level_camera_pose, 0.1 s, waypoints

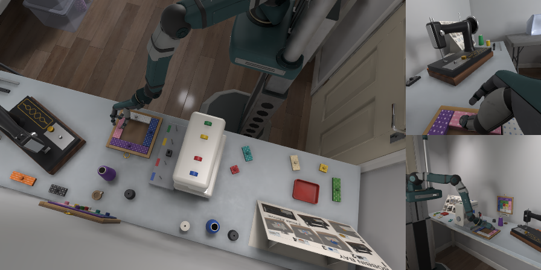R -330 1080 422, -27 65 -71, -93 0 36, 14, tips 15 27 124, 15 67 126, 6 44 71. Base. Camera 1141, 5 94 33, 100 -5 0
R417770355473565429407500536014t500500500i500500500m500500500 B500500500

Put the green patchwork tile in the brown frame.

R419765353473565429407501537014i500501500m500500501
